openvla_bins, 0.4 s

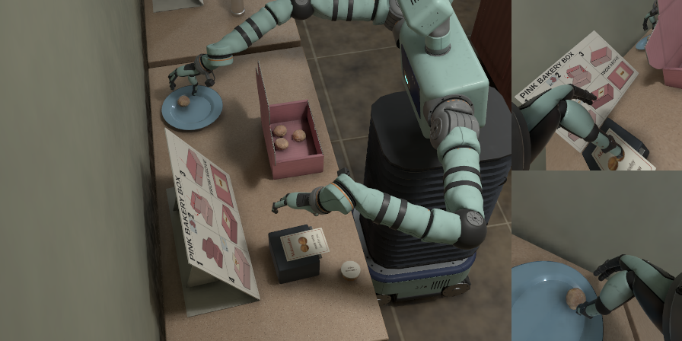R -232 -260 2013, -17 62 77, -95 -31 4, 57, tips 13 5 105, 18 74 106, 3 74 105. L 102 100 1577, -1 41 91, 99 14 -5, 81, tips 13 10 103, 18 -89 104, 3 -90 105. Base. Camera 1496, -6 -61 -79

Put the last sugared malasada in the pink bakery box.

128 135 136 132 127 124 179 128 128 128 128 128 128 128 128 128 128 128 128 128 128 128 255 128 128 128 128 128 128 128 128 128 128 128 128
